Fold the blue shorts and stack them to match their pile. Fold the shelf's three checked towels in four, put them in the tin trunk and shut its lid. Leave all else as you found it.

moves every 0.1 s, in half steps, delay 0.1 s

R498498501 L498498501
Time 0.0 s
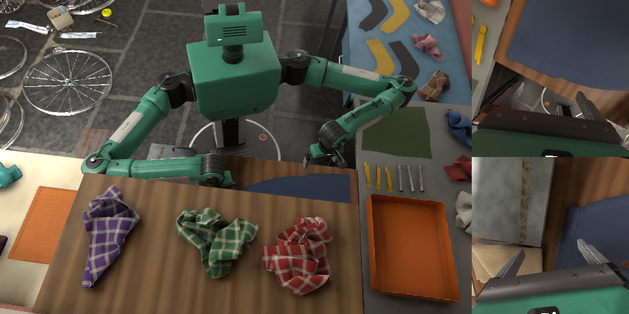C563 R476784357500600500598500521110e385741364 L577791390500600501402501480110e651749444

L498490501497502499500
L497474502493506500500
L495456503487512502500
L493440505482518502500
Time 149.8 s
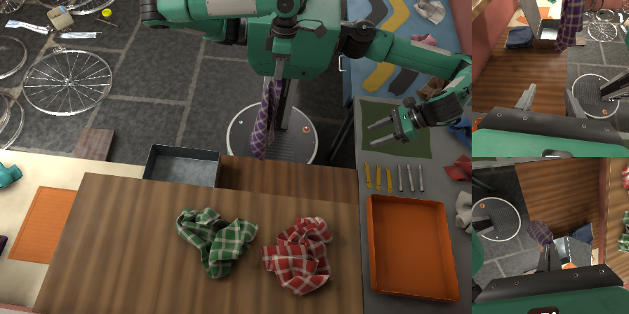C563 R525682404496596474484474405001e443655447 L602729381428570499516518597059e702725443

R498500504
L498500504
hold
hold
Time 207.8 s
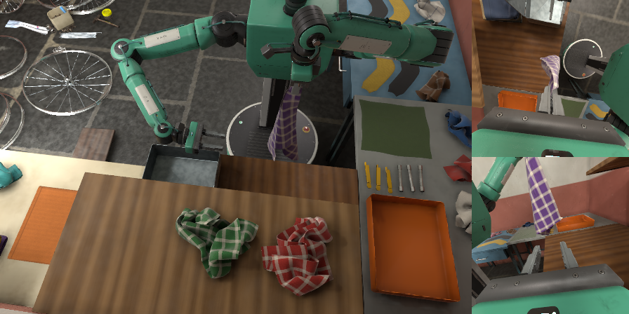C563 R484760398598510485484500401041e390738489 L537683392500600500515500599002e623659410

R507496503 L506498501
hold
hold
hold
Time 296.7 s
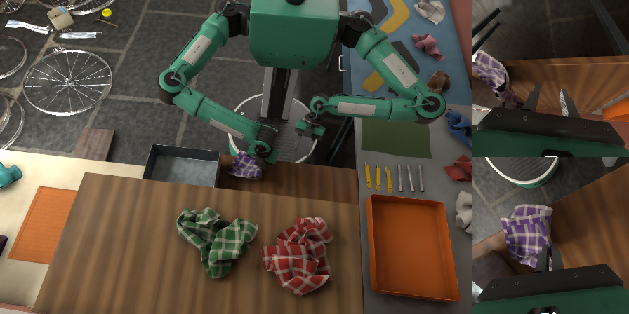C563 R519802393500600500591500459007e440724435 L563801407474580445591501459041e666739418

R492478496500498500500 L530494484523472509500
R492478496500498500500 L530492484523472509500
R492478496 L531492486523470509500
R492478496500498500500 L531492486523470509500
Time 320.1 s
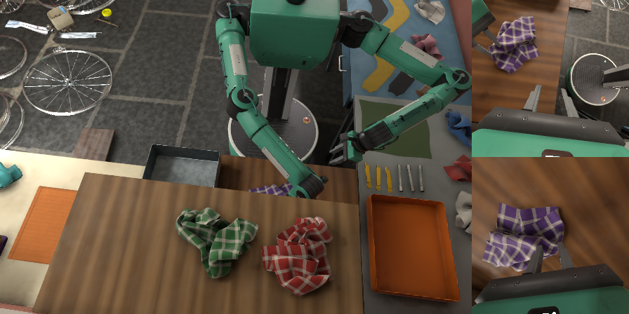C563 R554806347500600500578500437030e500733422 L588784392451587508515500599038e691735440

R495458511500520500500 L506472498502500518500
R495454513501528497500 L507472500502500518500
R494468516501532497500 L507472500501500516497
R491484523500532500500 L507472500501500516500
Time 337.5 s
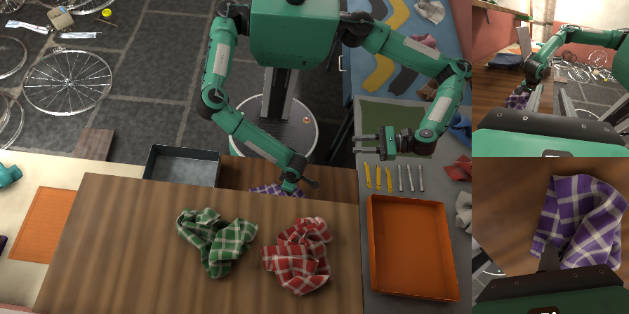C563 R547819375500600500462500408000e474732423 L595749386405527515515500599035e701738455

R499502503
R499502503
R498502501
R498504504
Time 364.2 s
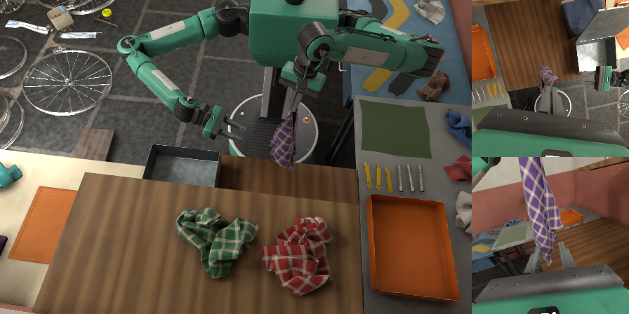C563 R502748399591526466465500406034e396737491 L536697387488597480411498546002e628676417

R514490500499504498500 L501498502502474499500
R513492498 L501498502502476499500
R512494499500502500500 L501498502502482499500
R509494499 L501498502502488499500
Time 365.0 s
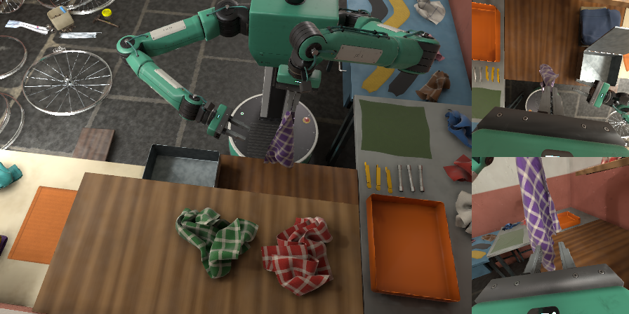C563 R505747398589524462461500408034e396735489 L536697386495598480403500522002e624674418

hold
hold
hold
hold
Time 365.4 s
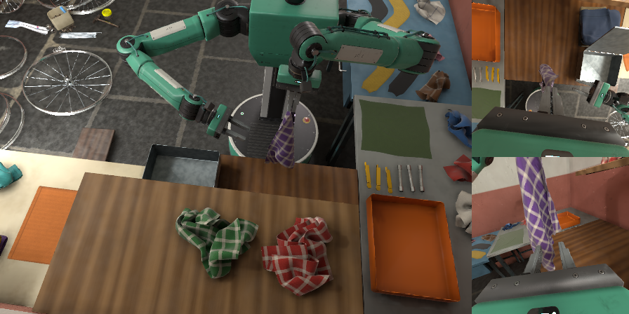C563 R505747398589524462461500408034e396735489 L536697386495598480403500522002e624674418

L505498504
hold
hold
hold
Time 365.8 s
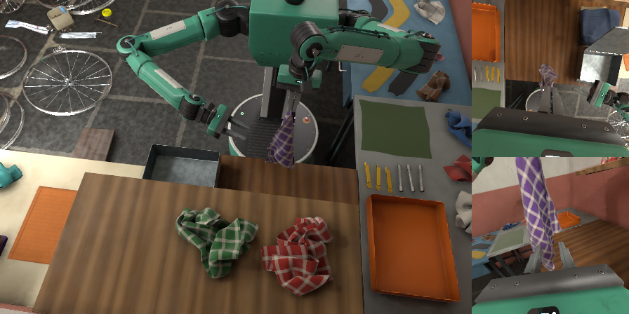C563 R505747398589524462461500408034e396735489 L536697387495598480403499522002e625674418

hold
hold
hold
hold
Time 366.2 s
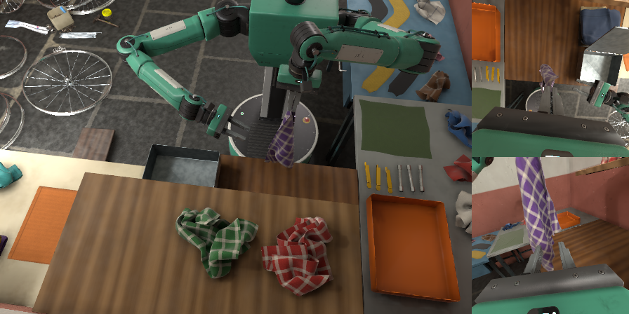C563 R505747398589524462461500408034e396735489 L536697387495598480403499522002e625674418

hold
hold
hold
hold
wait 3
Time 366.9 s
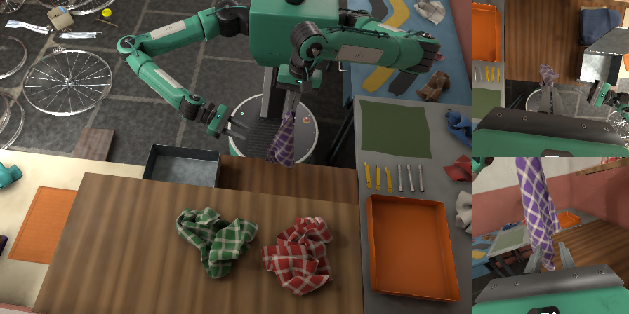C563 R505747398589524462461500408034e396735489 L536697387495598480403499522002e625674418

hold
hold
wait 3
R511500498
R520502491499500498500
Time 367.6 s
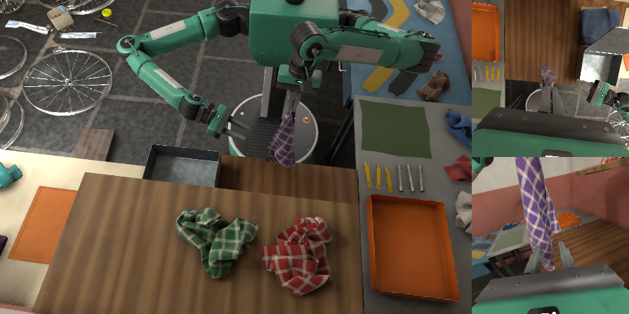C563 R505747398589524462461500408034e396735489 L536697387495598480403499522002e625674418

R531506486
R538508481499500498500
R541508479498500497500
R540508477
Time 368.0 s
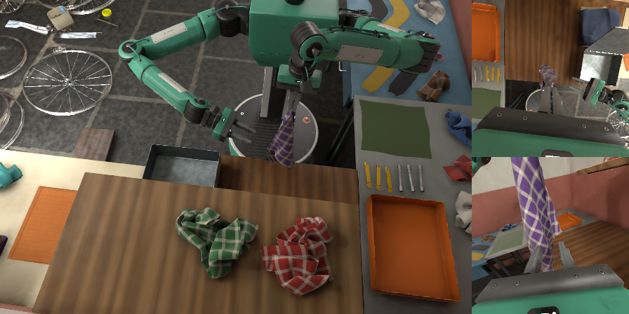C563 R511748395590523462461500408034e399736483 L536697387495598480403500522002e625674418

R540506480499500498500
R541504482499500498500
R543506481
R544504482
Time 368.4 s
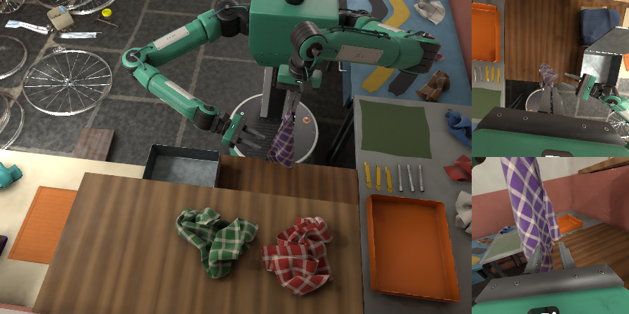C563 R519750390590521462461500408034e403738475 L536697387495598480403500522002e624674418

R540500485
R534500489
R526500492
R518500495
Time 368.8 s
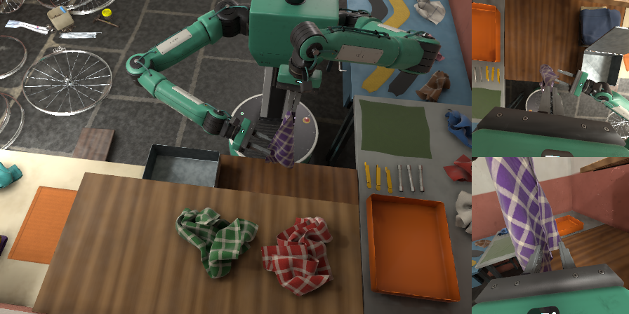C563 R527751386590521462461500408034e407737467 L536697386495598480403499522002e624674418

R511498498
hold
hold
hold
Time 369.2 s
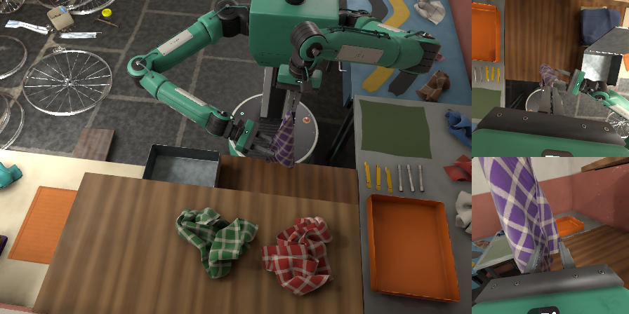C563 R529751385590521462461500408034e409737465 L536697387495598480403499522002e624674418

R502498503
hold
R501498502500500500482
hold
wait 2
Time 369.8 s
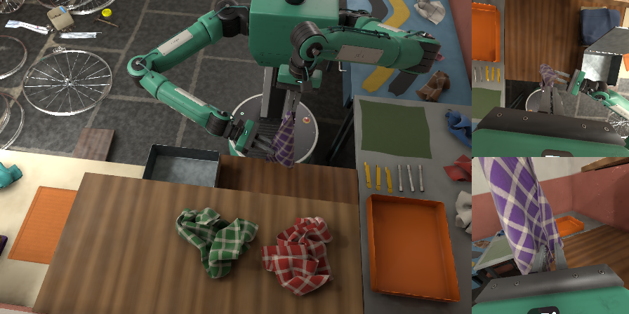C563 R529751385590521462461500408016e409737465 L536697387495598480403499522002e625674418

R502498503500500500484
hold
hold
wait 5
R499496506501500504500 L506500505498506501500e504498502
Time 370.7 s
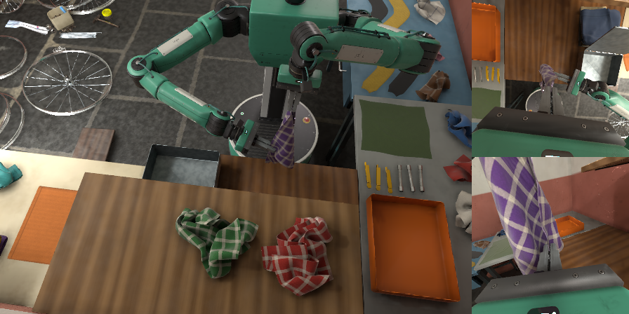C563 R529751385590521462461501408002e409737465 L536697387495598480403499522002e624674418

R495492511504498509500e496466501 L510502508497512499500
R490488517505496514500e494448502 L518502512496520501500
R486488522505494518500e493442505 L523504513495528503500
R482488524506494520500e492446510 L523506513495532503500
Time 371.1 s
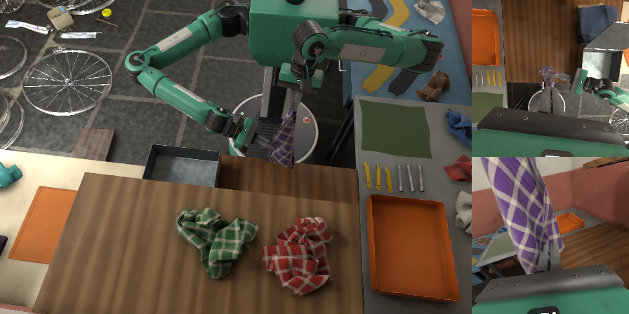C563 R527750387589527464462500407002e408730465 L538698388493597479405500531002e628674418

R484484523507494522500e494448509 L523502513495530503500
R482488524507494522500 L523506516495530503500
R481488522506494520500 L523506516495532503500
R481488522506494520500 L522506514495532503500
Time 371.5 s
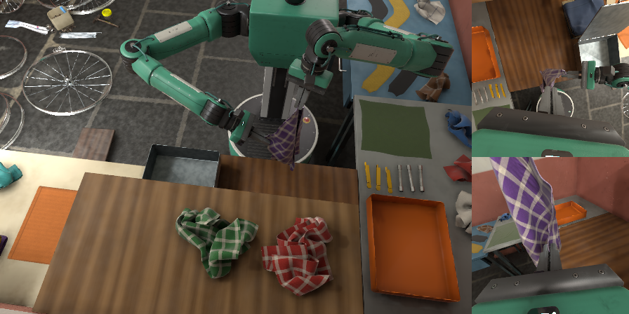C563 R523748391586541469466500406002e406719468 L542699390485596478414499552002e636678418

R482486524506494520500 L522504514497530502500
R484484526506494520500 L521506517497530502500
R484484526507494522500 L522508519495530503500
R488482528506494523500 L522512521496532505500
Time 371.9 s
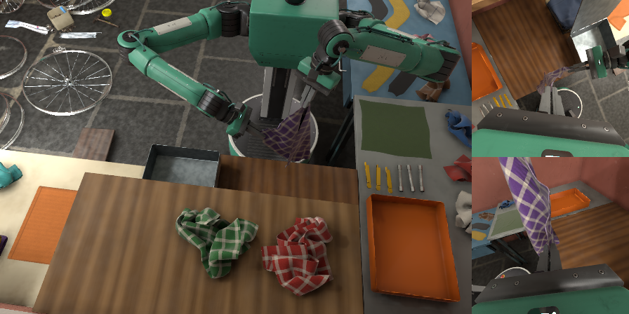C563 R519745396580555475470500405002e405711470 L547701393478595479429499570002e644683417

R490480528506492523500 L522516521496530505500
R490478531506492523500 L520518523496530505500
R488478532506492523500 L521516524497530507500e538528506
R488478532504492524500 L521516524497532507500
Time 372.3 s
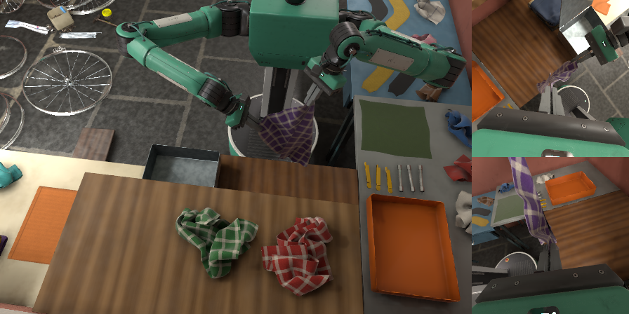C563 R516741402571568482475500403002e407703472 L551704397470594482447499585002e652689417

R490478531504492524500 L521516524497532507500
R489478530506492523500e517462496 L521518524497530507500
R489478530506492523500e516460499 L521518524496530505500
R488478532504494524500 L520520525496530505500
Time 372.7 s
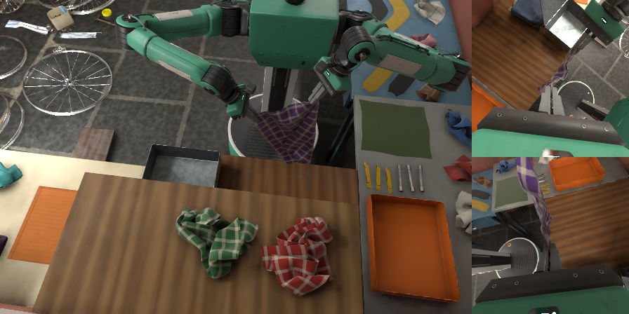C563 R513737408559580488481500402002e409696472 L555708402462592488468499595002e660696419

R489480534501496526500 L518524526495530506500
R492484534498498528500 L517532529491528508500
R494486533497500531500 L517540529490526510500
R494488533495502532500 L516542530490526510500
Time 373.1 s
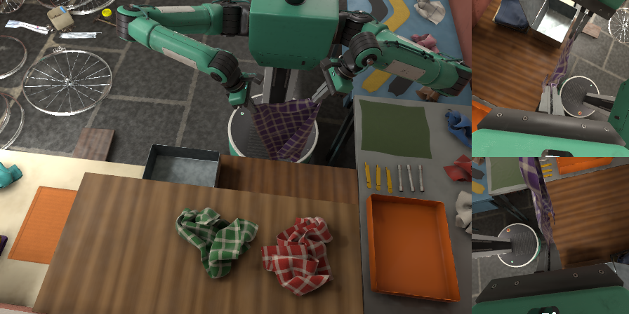C563 R511733415543590491484497401002e412687473 L559714407456589493489502599002e667704421

R494488533493502532500 L516542530490526510500
R494488531494502526500 L514536527490522507500e538534520
R495488528496500522500 L510530525492520506500
R496490522496500519500 L506524520493516505500
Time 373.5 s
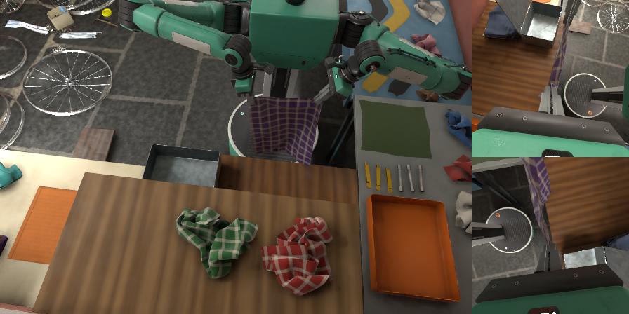C563 R510731421522597486484490402002e417677474 L563723413448586495507510599002e675713425

R496494515497500514500 L505518514495510503500
R498496508 L503508508
L501500504500502500500
hold
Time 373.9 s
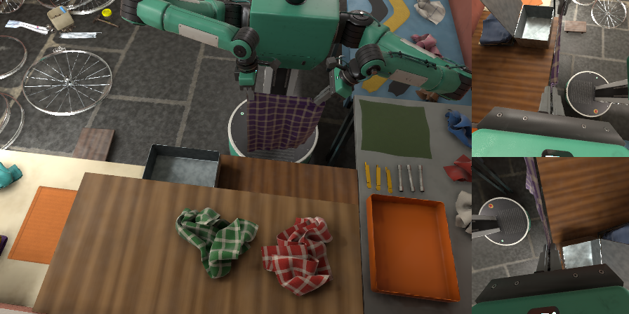C563 R509730424512598485485487402002e420673474 L564727416446584496515514598002e678716427

hold
hold
hold
hold
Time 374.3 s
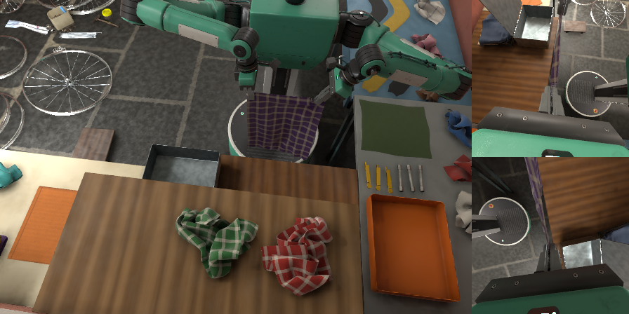C563 R509730424512598485485487402002e420673474 L564727416446584497515513598002e678716427

L498498501
hold
hold
L499498503498500501500
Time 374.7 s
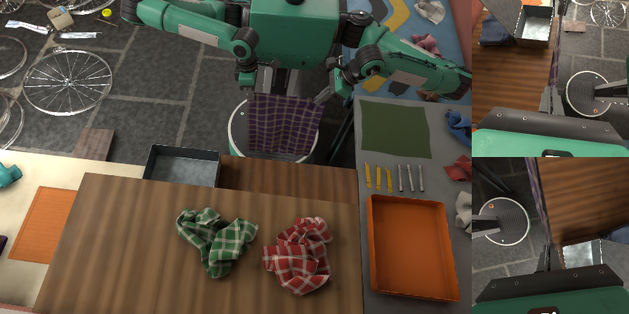C563 R509730424512598485485487402002e420673474 L564727416446584497515513598002e678716427

hold
hold
hold
hold
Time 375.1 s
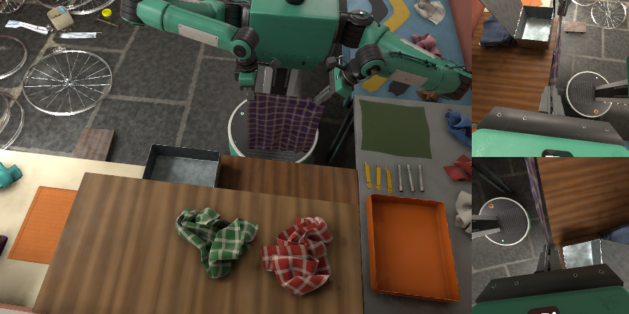C563 R509730424512598485485487402002e420673474 L563727416445584496515514598002e678716427

hold
hold
hold
hold
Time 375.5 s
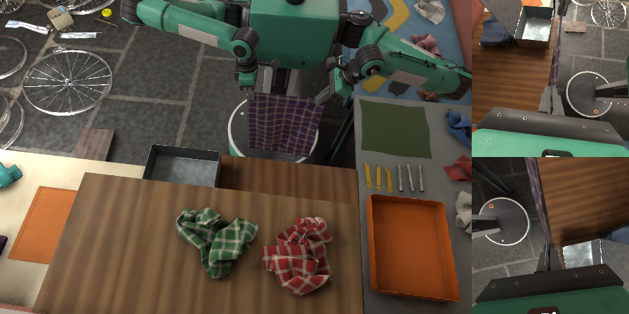C563 R509730424512598485485487402002e420673474 L563727416446584496515514598002e678716427

hold
hold
hold
hold
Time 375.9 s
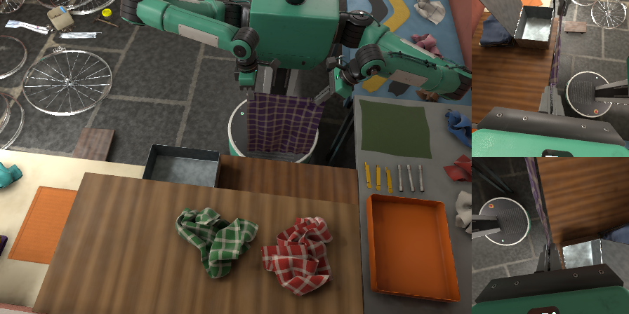C563 R509730424512598485485487402002e420673474 L563727416446584496515514598002e678716427

hold
hold
hold
hold
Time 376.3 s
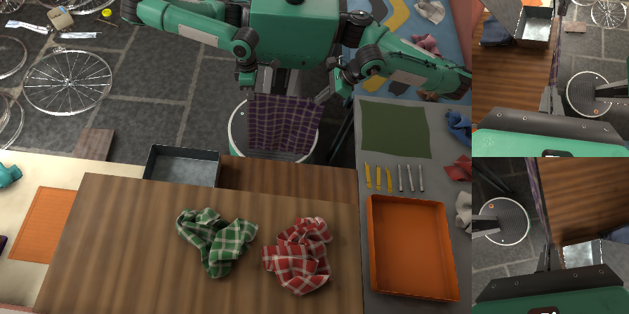C563 R509730424512598485485487402002e420673474 L563727416446584496515514598002e678716427

hold
hold
hold
hold
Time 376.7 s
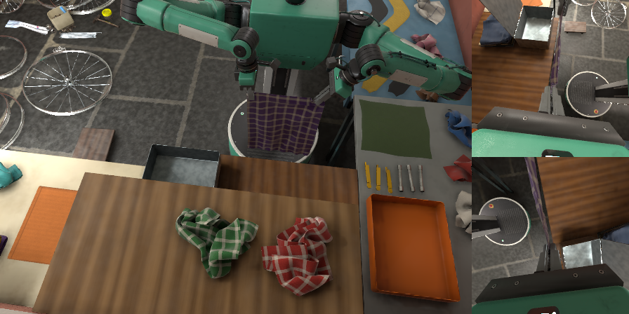C563 R509730424512598485485487402002e420673474 L563727416446584496515514598002e678716427

hold
hold
hold
hold
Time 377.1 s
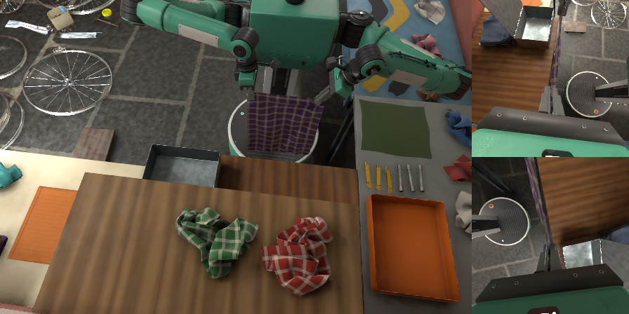C563 R509730424512598485485487402002e420673474 L563727416446584496515514598002e678716427

hold
hold
hold
hold
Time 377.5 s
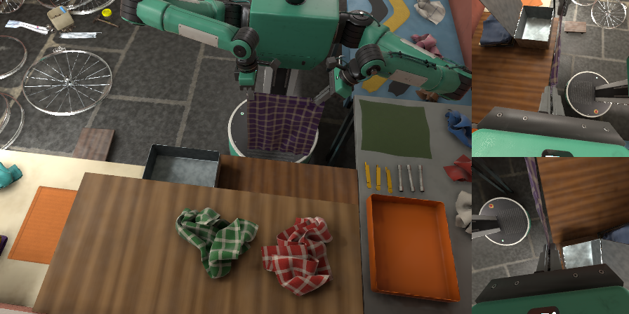C563 R509730424512598485485487402002e420673474 L563727416446584496515514598002e678716427

hold
hold
hold
hold
hold
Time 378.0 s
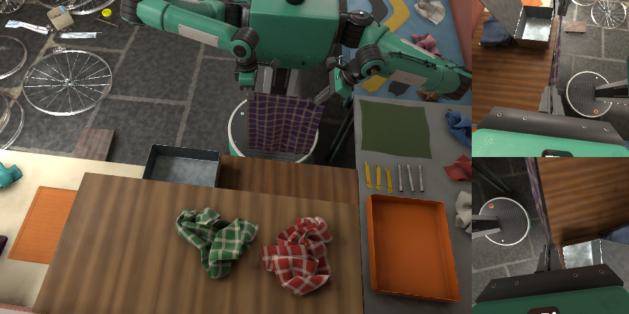C563 R509730424512598485485487402002e420673474 L563727416446584496515514598002e678716427

hold
hold
R501514504501500502500e502500496 L501512504502500503500
R500532507503500501500e500506493 L500528507505502507500
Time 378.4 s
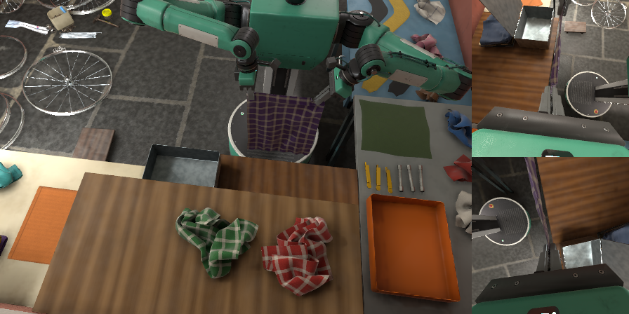C563 R509730424512598485485487402002e420673474 L563727416445584496515514598002e678716427

R501550509504500499500e497516488 L501546509505502511500
R501562512506500498500e495524482 L502556511507502514500
R499568513506500498500e496526481 L503562512510502515500
R501570512506500498500 L502564511510502515500
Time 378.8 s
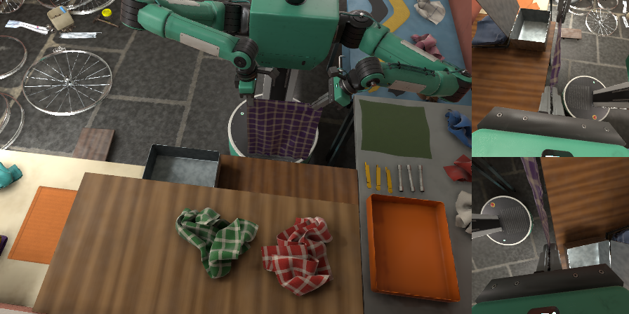C563 R509742426512599489484491402002e419676472 L564738418438579502515510598002e683724430

R499570506507500500500 L501564504508500512500
R499570498507500500500 L501566497508500504500
R497570492507500500500 L499564491508502502500
R497568488506500498500e506530469 L497564488509500499500e499524498
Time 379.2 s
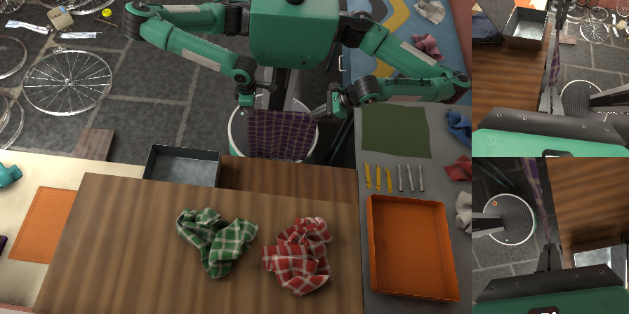C563 R509757426513599494484496401002e419682467 L564752418433574507515504599002e688733435

R495560479506500498500e508528473 L495558479508500497500
R495550472506500498500e510530472 L495552467506500498500
R493544461507498500500e509532470 L494546456507500500500
R493538454506498498500e511528470 L492542450507500500500
